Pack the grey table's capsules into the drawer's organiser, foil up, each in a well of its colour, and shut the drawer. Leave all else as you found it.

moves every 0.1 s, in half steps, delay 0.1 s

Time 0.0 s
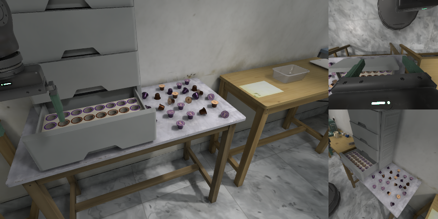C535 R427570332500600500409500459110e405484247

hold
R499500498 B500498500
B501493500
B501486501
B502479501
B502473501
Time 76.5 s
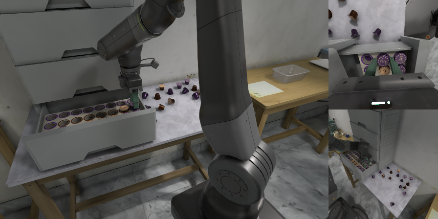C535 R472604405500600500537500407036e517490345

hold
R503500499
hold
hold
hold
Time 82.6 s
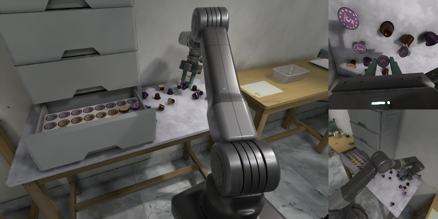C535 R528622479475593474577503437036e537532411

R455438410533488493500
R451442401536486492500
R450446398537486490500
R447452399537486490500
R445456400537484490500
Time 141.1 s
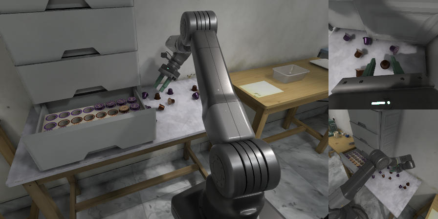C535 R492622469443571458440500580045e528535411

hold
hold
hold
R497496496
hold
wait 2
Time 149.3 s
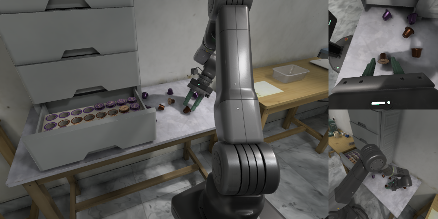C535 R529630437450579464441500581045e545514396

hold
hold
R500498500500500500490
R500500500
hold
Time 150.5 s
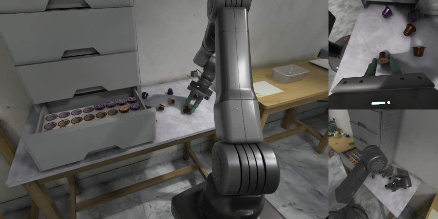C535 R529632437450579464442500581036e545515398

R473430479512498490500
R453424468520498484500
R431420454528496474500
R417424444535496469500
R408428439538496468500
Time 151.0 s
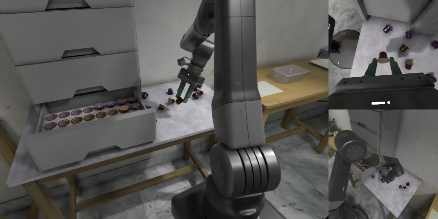C535 R517612429464591478439495579036e537499376

R406432438538494468500
R405436440536494467500
R403442439536494467500
R394454443534492466500
R388466447532492465500
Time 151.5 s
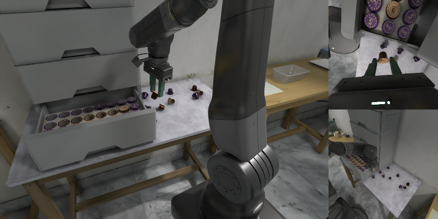C535 R491595413496599511432489573036e531486340

R382482453529490463500
R380494456524490463500
R392506460521490466500
R410514465518492471500
R439524474512494482500
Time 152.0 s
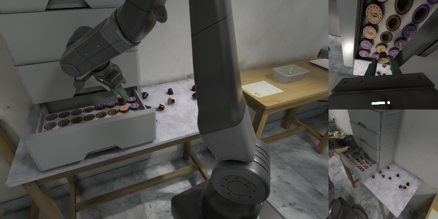C535 R457593400528588537423498564036e506492337

R467532485507496490500
R490522493503498495500
R499508497
hold
hold
hold
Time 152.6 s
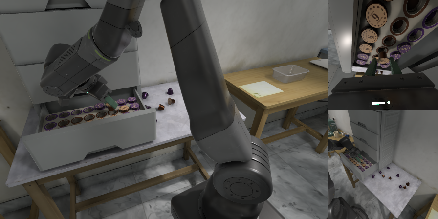C535 R453598397532585541422500562036e499495337

hold
R504498500
hold
R504498502
hold
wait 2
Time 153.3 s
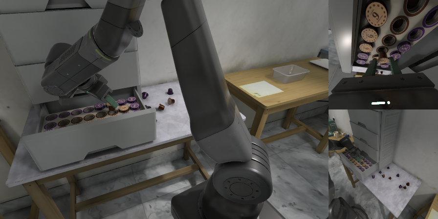C535 R453598398532586541422500562036e499495337

R503512499
R503524499
R503524499499502502500
R503518499
R501514498
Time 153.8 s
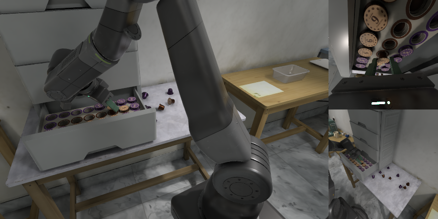C535 R453602398532586540422500563036e498496337

R501510498500500500509
hold
R503500499
hold
hold
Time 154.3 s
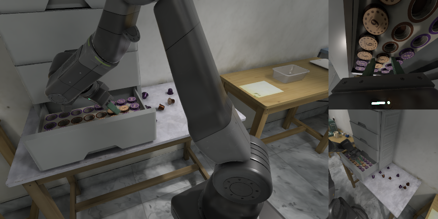C535 R453604397532586540422500563045e496497338

hold
R508478502501500503500
R517456507498500508500
R541450517494502520500
R565460530490506531500
R590476544489508542500
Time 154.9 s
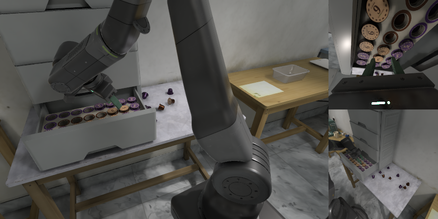C535 R457597399526589538423496563045e505493337

R601492552488508548500
R601504556485508549500
R596510563483510548500
R583516569484510543500
R570520576482510538500
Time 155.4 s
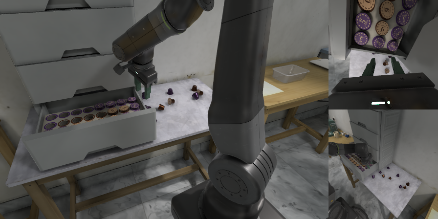C535 R485596416484596524437472573045e532486338

R558526587477510535500
R550530597471508532500
R542532604471506530500
R534534607469506529500
R528536608467506528500
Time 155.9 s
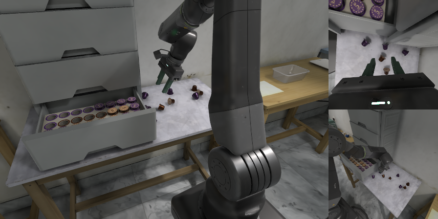C535 R498603439458591505451472583045e532493362

R526536609467506528500
R523536610465506527500
R520536606466504525500
R517536595470504522500
R515534578475504521500
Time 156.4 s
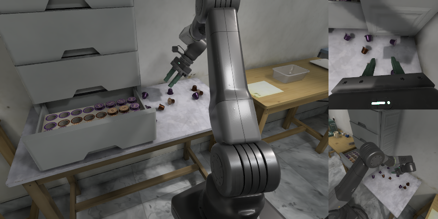C535 R506614472435573479461492592045e539526406

R511532556483502516500
R506530535491502509500
R501518514495502504500
hold
hold
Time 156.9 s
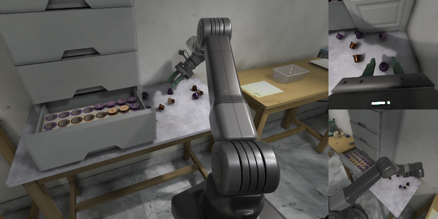C535 R508622483428563471463500593045e542541416

hold
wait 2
R496498498
R495498497
hold
hold
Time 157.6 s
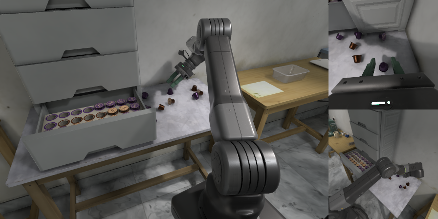C535 R507622483427563471463500593045e542541416

R499498497
hold
R499506497
R502524496501500498500
R505538496
R502540496
R501532498
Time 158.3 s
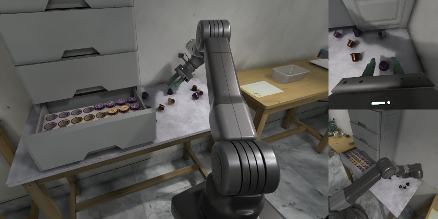C535 R508627483428563471463500593045e542543417

R499520497
R499510497
R499504497
hold
R499498497500500500480
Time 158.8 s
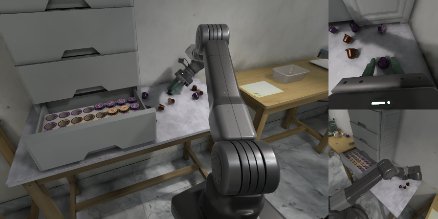C535 R508632482428563471463500593045e542546419

hold
hold
hold
hold
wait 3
R500476496501500498500
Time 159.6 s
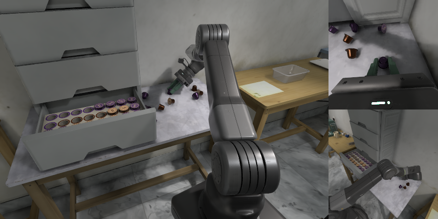C535 R508632482428563471463500593028e542546419

R501454489504500493500
R508444468511500479500
R514448444515500463500
R519460422522500446500
R522476408528500435500
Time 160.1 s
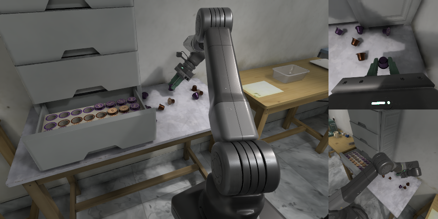C535 R510622476438575476463499593028e539530409

R526486400530500432500
R529492400530502432500
R527496403529500434500
R522498408525500436500
R517500416523500440500
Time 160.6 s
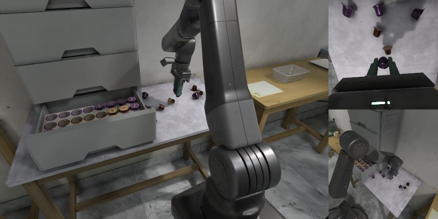C535 R517618450493600501463497593028e527502378

R514504428519500444500
R509516446515502456500
R505528464511502467500
R503536481505500482500
R501538494
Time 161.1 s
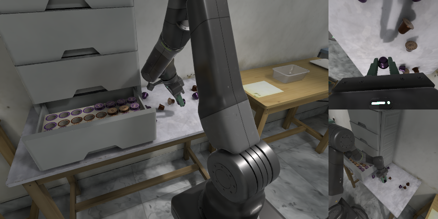C535 R520623433539590517463499593028e515500369

R503534499
R503530499
R501520498
R501512498500500500517
R501504498
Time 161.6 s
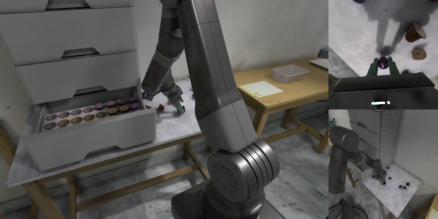C535 R520631433540590517463499593028e512503373

R501502498
hold
hold
hold
hold
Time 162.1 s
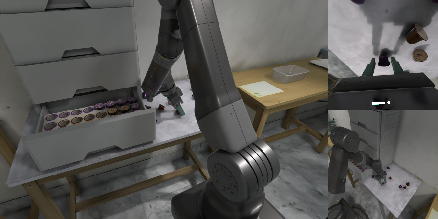C535 R520632433540590516463500593045e512504374

hold
hold
hold
R503498499
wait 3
R501478498499500502500
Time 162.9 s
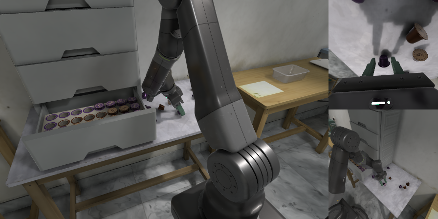C535 R520631433540590516463500593045e512504374

R501456498497500505500
R503446499494502515500
R504448500489502528500
R504462500485502540500
R504476500481502549500
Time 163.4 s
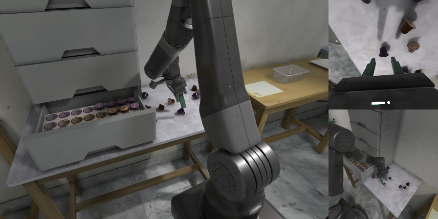C535 R521620433525596510464499593045e520497367

R504486500478500554500
R504492502477500556500
R502498501477502560500
R502500501476502562500
R504500502479500557500
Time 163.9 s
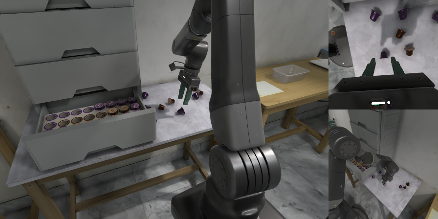C535 R522618434473596490465500594045e534496371

R502504501483500550500
R501516498487500536500
R501526498492500523500
R499518497494500511500
hold
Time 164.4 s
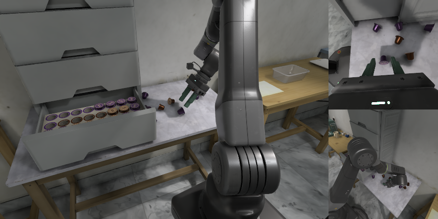C535 R522622434442579479465500594045e544504385

hold
hold
hold
R499500497
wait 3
R499518497
R501536498502502501500
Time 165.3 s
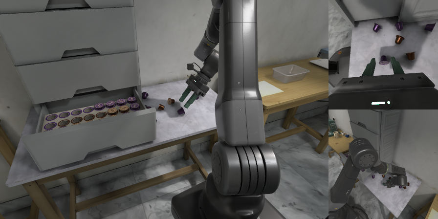C535 R522622434442579478465500594045e544505386

R500538500
R500530500
R501522498
R501514498
R499506497
